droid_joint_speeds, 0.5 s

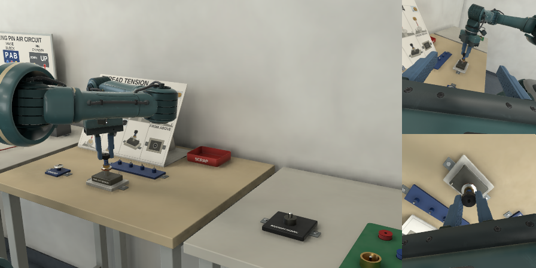R joints 81 42 -85 107 -97 91 -160, 435 -165 98, -1 -1 -100, -69 72 0, 24. L joints 29 36 -8 94 -57 84 -59, 456 165 242, -3 -100 -7, -100 2 6, 110. Torso joints 420. Base. Camera -757 -913 574, 90 33 -29, 34 -94 -1

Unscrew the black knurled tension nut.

[0.00, 0.00, 0.00, 0.01, -0.01, 0.00, -0.03, 0.64, 0.00, 0.00, 0.00, 0.00, 0.00, 0.00, 0.00, 0.00, 0.000, 0.000, 0.000, 0.000]
